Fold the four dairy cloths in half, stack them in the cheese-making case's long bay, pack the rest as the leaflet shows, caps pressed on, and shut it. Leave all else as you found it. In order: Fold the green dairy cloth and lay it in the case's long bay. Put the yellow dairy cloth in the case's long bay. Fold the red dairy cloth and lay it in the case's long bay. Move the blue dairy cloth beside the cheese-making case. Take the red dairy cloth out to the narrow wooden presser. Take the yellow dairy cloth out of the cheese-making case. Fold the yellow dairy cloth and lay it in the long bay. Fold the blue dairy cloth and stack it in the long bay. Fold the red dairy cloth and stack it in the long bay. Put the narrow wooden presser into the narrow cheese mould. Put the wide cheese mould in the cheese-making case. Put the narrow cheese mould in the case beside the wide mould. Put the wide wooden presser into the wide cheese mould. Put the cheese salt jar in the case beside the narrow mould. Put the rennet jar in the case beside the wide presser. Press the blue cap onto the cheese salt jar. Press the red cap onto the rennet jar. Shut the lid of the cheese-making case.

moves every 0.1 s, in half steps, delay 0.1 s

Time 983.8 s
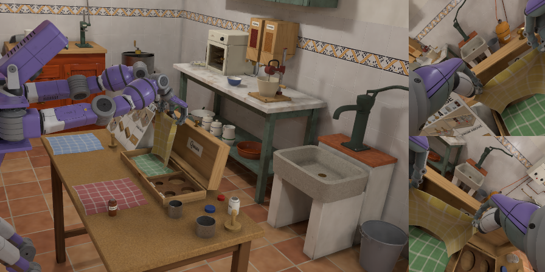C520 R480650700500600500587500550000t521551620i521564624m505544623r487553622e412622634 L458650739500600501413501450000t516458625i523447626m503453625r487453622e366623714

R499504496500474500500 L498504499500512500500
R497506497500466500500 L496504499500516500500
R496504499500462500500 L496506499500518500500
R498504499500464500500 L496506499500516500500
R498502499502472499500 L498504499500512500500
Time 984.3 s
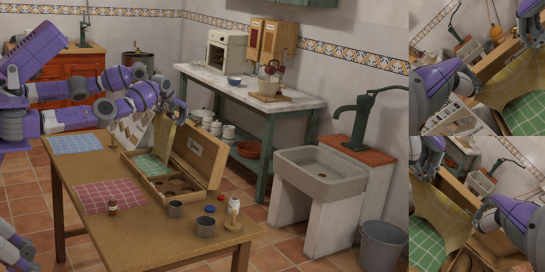C520 R480651700500600499572500569000t521551620i521564625m505543622r487553622e414623631 L458651739500600501408501460000t516458625i523447626m503453625r487453622e365625716

R499502498502484499500 L498502499498508501500
R499502498500494500500r500499500
hold
hold
hold
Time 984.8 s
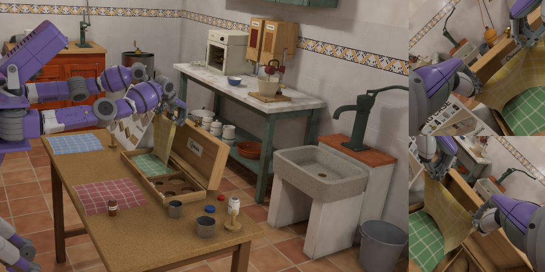C520 R480652700500600500562500579000t521551620i521565625m505541621r487552622e414623631 L457652738500600500406500466000t516458625i523447626m503453625r487453622e364626717

hold
hold
hold
hold
hold
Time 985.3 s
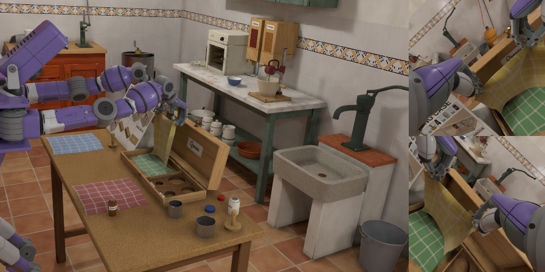C520 R479652700500600500562500578000t521551620i521565625m505541621r487552622e414623631 L457652738500600500406500466000t516458625i523447626m503453625r487453622e364626717

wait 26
R498508499 L498508499
R495516497500502500500 L494516495
R489524493500506500500 L489524493
R482526489500510500500 L484526488500498500500e479534527
R474526483500512500500e519554457 L475526485501494502500
